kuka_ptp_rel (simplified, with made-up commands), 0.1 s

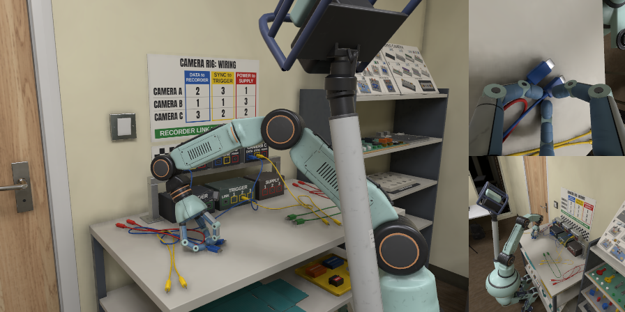R joints -34 31 75 0 96 -106, 356 266 859, -51 -21 -84, -71 66 27, 17, tips 0 -15 132, 14 9 133, -15 8 133. Torso joints 91. Base. Camera -403 773 1296, 77 -61 -20, -62 -79 0

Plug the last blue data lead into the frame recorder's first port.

PTP_REL {A1 -0.02, A2 -0.06, A3 0.08, A4 0.00, A5 -0.04, A6 0.02}
GRIP(7.8)
